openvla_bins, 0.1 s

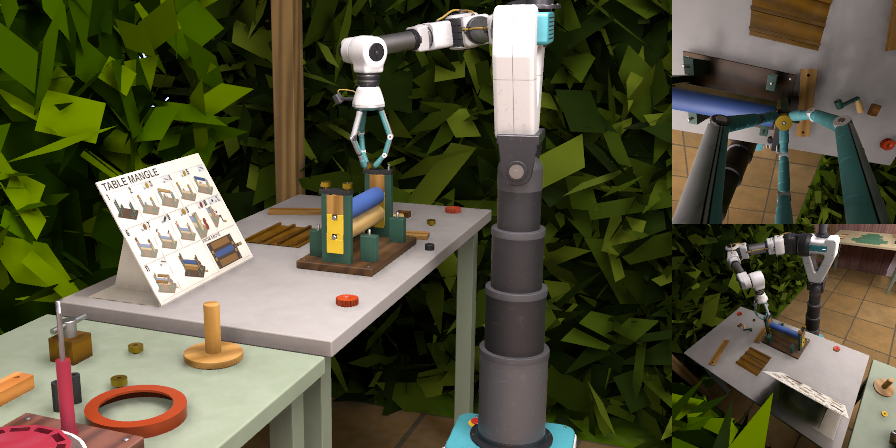R 86 -159 2441, 1 97 24, 67 -18 72, 19, tips 0 -16 198, 14 7 198, -14 8 199. Base. Camera 634, -1 -97 -24

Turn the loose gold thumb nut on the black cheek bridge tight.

128 128 128 129 163 136 5 128 128 128 128 128 128 128 128 128 128 128 128
